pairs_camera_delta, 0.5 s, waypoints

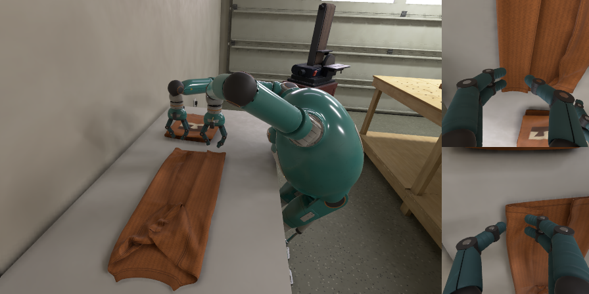R -210 -56 1156, -5 87 49, 99 12 -11, 31, tips 0 -24 145, 12 23 146, -12 23 146. L -32 -19 1042, -4 87 49, -99 -10 11, 30, tips 0 24 145, 12 -23 146, -12 -23 147. Base. Camera 622, 4 -87 -49

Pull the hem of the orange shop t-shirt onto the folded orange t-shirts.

R: position x=-9 y=+46 z=+18 rotation rx=-0.5 ry=+1.7 rz=-3.0 grip=-1 thumb thumb_x=+0 thumb_y=+0 thumb_z=+0 index index_x=+0 index_y=+0 index_z=+0 middle middle_x=+0 middle_y=+0 middle_z=+0 | L: position x=+32 y=+31 z=+113 rotation rx=-0.1 ry=-1.2 rz=+1.2 grip=-1 thumb thumb_x=+0 thumb_y=+1 thumb_z=+1 index index_x=+0 index_y=+0 index_z=+0 middle middle_x=+0 middle_y=+0 middle_z=+0
